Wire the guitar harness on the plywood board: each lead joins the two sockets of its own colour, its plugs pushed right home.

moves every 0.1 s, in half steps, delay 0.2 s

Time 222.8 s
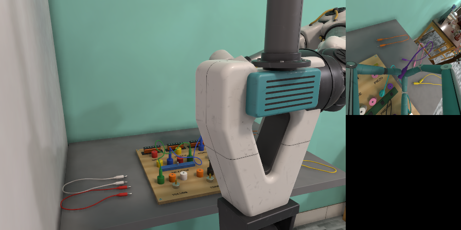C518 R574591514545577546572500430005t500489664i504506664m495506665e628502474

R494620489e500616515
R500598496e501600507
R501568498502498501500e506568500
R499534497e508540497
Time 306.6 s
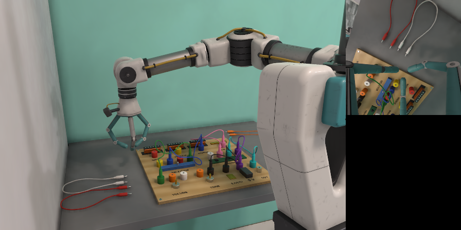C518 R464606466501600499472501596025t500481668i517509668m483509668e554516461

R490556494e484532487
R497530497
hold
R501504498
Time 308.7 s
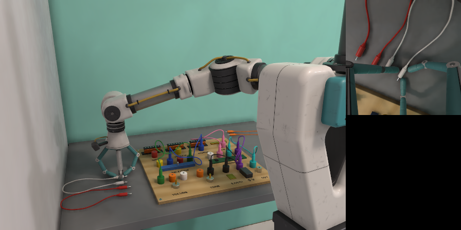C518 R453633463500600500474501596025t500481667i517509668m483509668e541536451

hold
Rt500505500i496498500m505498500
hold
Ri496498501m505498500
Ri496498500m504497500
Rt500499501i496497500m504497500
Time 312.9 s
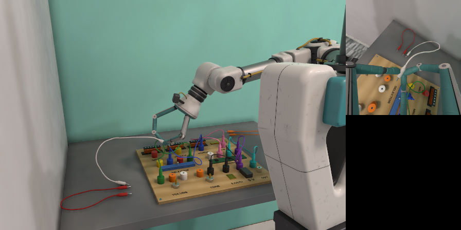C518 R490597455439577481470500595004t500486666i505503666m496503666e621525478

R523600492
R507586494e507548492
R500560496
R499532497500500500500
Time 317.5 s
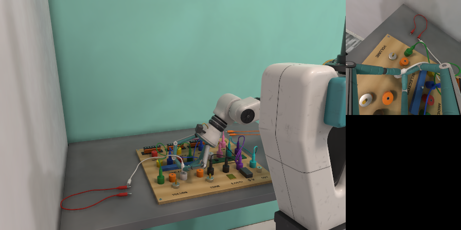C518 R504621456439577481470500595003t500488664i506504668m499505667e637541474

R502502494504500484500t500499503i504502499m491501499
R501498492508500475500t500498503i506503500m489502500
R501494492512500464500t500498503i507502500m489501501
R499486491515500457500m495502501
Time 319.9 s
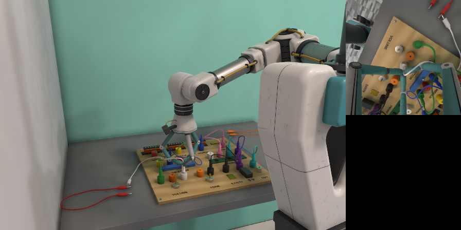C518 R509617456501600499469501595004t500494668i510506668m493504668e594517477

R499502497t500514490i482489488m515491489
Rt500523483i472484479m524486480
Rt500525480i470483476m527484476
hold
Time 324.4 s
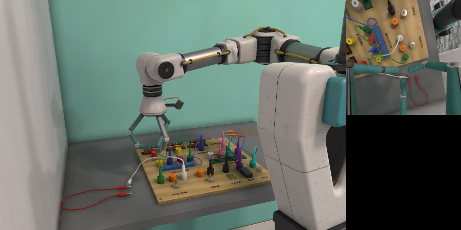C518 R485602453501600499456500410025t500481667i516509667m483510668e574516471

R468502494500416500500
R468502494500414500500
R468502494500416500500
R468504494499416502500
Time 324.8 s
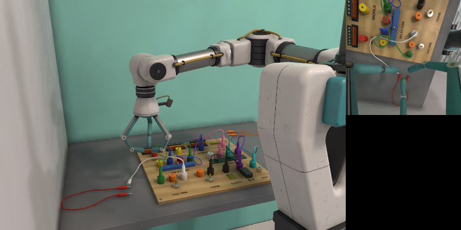C518 R480602452501600499498499400025t500481667i516509667m483510668e569518470

R470504494501416503500
R470506494501416503500e475508488
R471508493502414501500
R468508494500416500500
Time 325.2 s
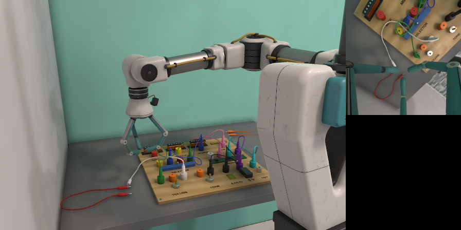C518 R474603452501600499551499414025t500481667i516509667m483510668e565521468

R469510492500416500500
R468514494500416500500
R470522494500416500500
R470532494499420502500e470524484
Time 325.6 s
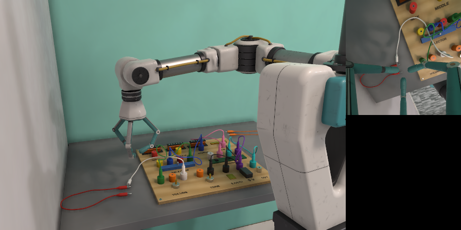C518 R469605451501600499586499449025t500481667i516509667m483510668e560523465

R476552495499434502500e477530487
R482568497499452502500
R491568496500472500500
R495554496
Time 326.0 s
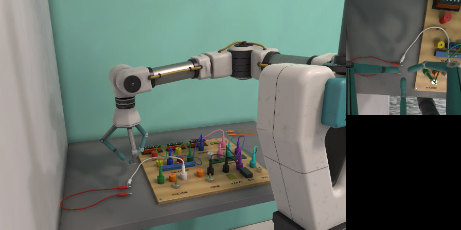C518 R464611451501600499600499490025t500481667i516509667m483510668e555526462

R499530497
hold
hold
hold
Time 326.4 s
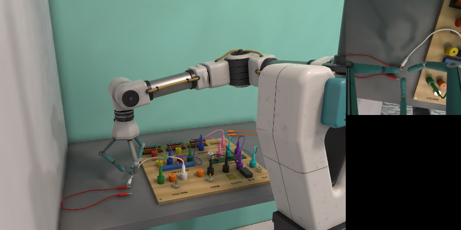C518 R464620451501600499600499499025t500481667i516509667m483510668e553532461

hold
R499510502502504501500
R501524507502508501500
R502542512500510500500
R504552512500512500500
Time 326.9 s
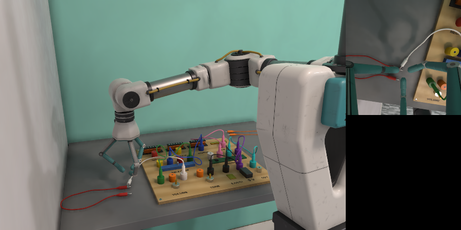C518 R464621451501600500600499498025t500481667i516509667m483510668e553533461

R501554507
R501548503
R500534500
R501522498
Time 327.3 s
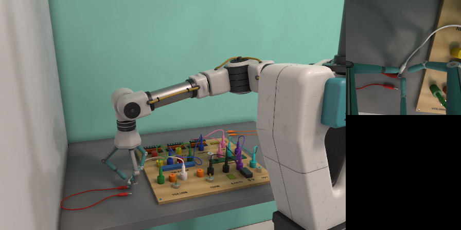C518 R464630453501600499600499492025t500481667i516509667m483510668e554538461

Re497502497
R500504496
hold
hold
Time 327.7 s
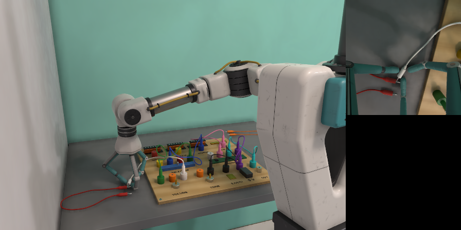C518 R464633453501600500600499492025t500482667i516509667m483510668e553540460

Rt500499501
hold
hold
hold
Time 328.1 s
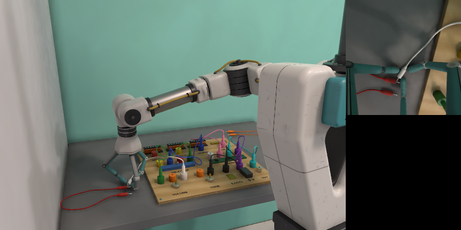C518 R464634453500600500600500492025t500482667i516509667m483510668e553540460

Rt500503501i496498500m504498500
Rt500504501
Rt500504501i496498500m504498500
R501502496t500504500i496498500m504497500
Rt500499500i500499500m504497500
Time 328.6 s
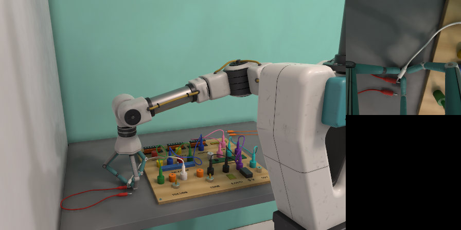C518 R464634453500600500600500492017t500485667i513508667m487508668e553540460

Rt500501499i498498498m502499498
Rt500508496i492494494m508495494
Rt500514492i485491490m513492490
Rt500515490i484490489m515490489
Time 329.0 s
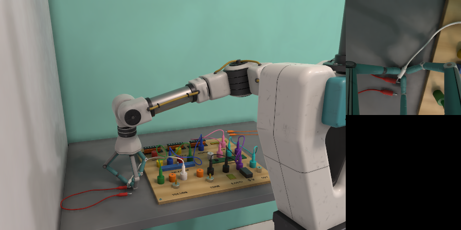C518 R464634453500600500600500492014t500486666i511507667m490507667e553540460

Rt500515491i486490491m513490491
hold
Rt500514493
hold
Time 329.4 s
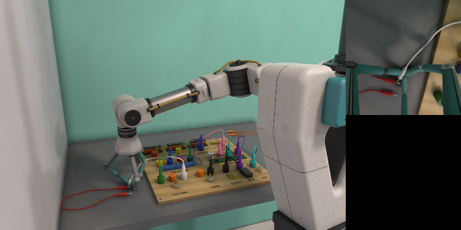C518 R464634453501600499600499492006t500489664i506506664m495507664e553540460

hold
hold
hold
R499486497
R499470497
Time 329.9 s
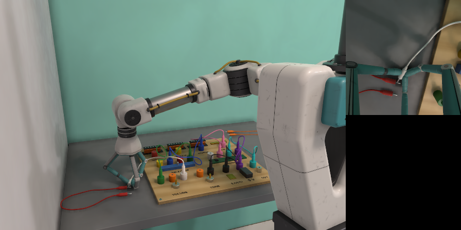C518 R464634453501600499600499492005t500489664i505507665m496507664e553540460

R499440497
R501414498500502500500
R502382501502506501500e506434511
R507368503503514499500e511424511
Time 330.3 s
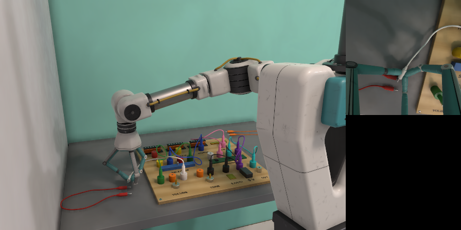C518 R464628453501600499600499492005t500489664i505507665m496507664e554538461

R520382510508532497500e515426510
R533412515510554496500i488488490m511488491
R543442522516570493500
R548460526516578491500
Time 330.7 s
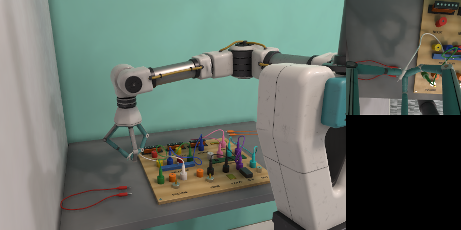C518 R465610454501600501599500484005t500489664i505507665m496507664e556526463

R549470524517578490500
R548478526515580489500e506472500
R548482526514580486500e501472496
R549484524512582486500
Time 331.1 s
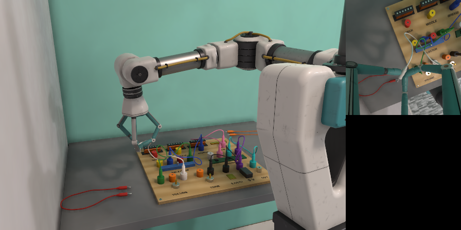C518 R475601459508599509580499440005t500489664i505506665m496507664e559520465

R549486524510580485500
R549490524509580482500
R550492525507580481500
R549492524506582481500e494500498
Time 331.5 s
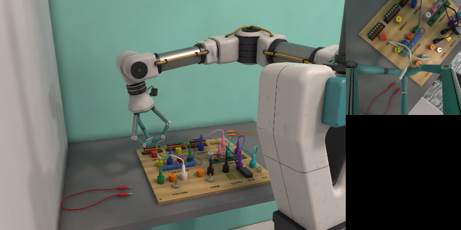C518 R484599464520597509544499410005t500489664i505506665m496507664e560515465

R549492524504582480500e500502500
R549492524501580481500e503504503
R549494524499580482500e512504507
R549494524497580481500
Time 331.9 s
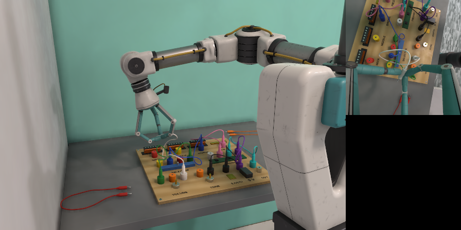C518 R493598468533594498497499400005t500489664i505506665m496507664e560515465

R550496525494580483500
R550496525492580482500
R549498524489580485500t500513494m511488491e537514521
R549496524489580485500
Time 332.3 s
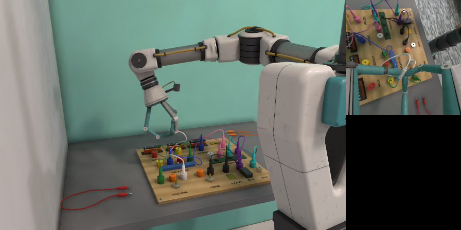C518 R501597470538591482457500410005t500489664i505506665m496507664e563516466

R549496524487580488500
R549496524487582490500
R550498525484582491500e584512532
R550500525483582493500e593510531
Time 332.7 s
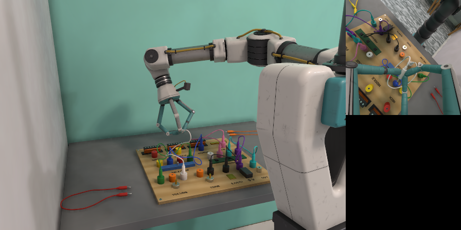C518 R509597473531586459421500439005t500489665i505506665m496506664e571518471

R549502524483580495500e605510527
R549502524482580497500e615512525
R549504524481580499500e626512519
R549506524482580501500
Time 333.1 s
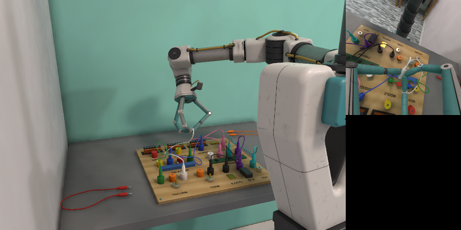C518 R516596477510580441401500483005t500489665i505506665m496506664e588519476

R549508524483580504500
R549514524485580505500
R547528523484576507500e644520485
R542548519486568507500e624528481
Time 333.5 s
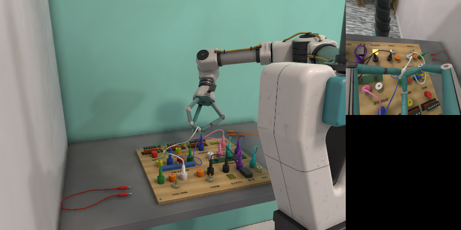C518 R523598482476573436406501535005t500489665i505506665m496506664e611521478

R528576511491548505500i489487489m510487491e577538486
R511594504e528548494
R501586498499508502500e498542499
R497564497t500516492i487490491m512489491
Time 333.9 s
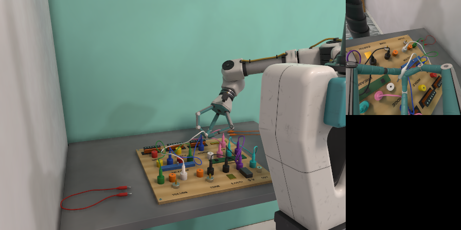C518 R528606485451567444425501566005t500488665i505506665m496506664e632525476

R499534497
hold
hold
hold
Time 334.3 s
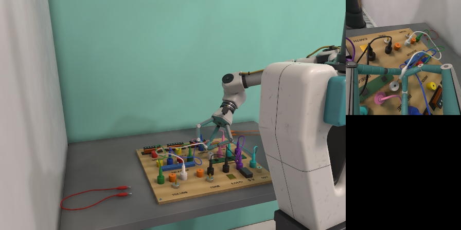C518 R528617486450567445426501568005t500489665i505507665m496507665e632530476

hold
hold
R501502498
R503508499499500502500
R504512500
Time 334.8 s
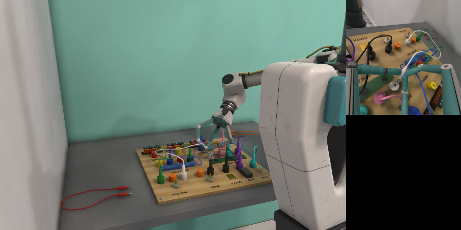C518 R528617486450567445426501567005t500489665i505507665m496507665e632531476

R506510502
R505508504
R505506504
R506508502
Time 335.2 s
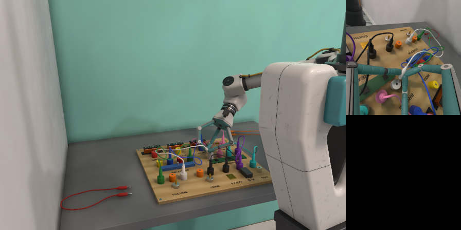C518 R529619486450566444426500567005t500489665i505507665m496507665e632532476

R506508502
R504502501
R505500504501500498500
R507500505501500496500
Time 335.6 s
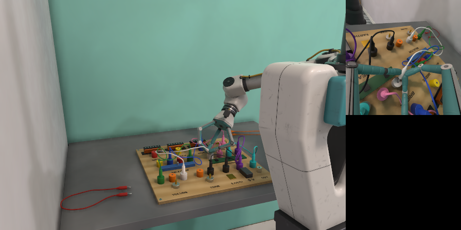C518 R530620487449566445426500568005t500489665i505507665m496507665e632533476

R508498507504500495500
R508498507507500494500
R510496508507500494500
R511498511507500492500
